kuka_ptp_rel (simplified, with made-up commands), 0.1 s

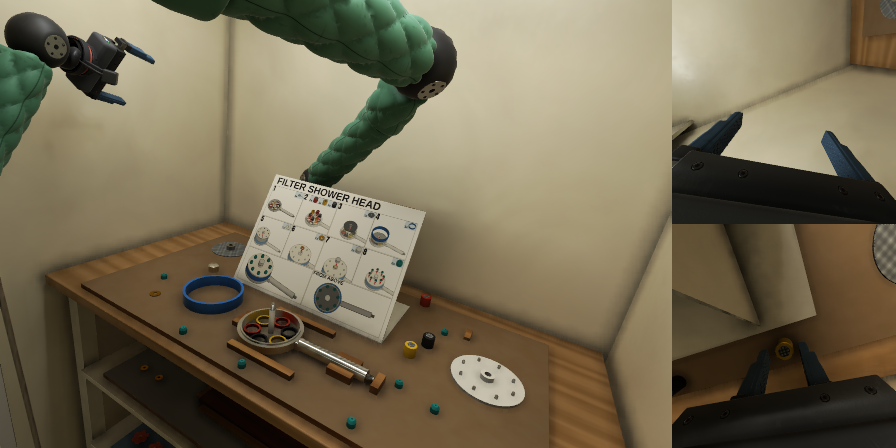R joints 85 50 -124 80 -78 55 -120, 782 -463 50, -11 8 -99, 58 81 0, 40. L joints 13 -5 -29 136 -11 -73 65, 665 -44 473, 93 -31 -22, 0 58 -82, 110. Torso joints 924. Base. Camera -244 -488 486, 95 -6 -32, -2 -99 12

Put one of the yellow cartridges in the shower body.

R: PTP_REL {A1 -0.01, A2 0.00, A3 -0.01, A4 0.06, A5 -0.05, A6 -0.04, A7 0.07}
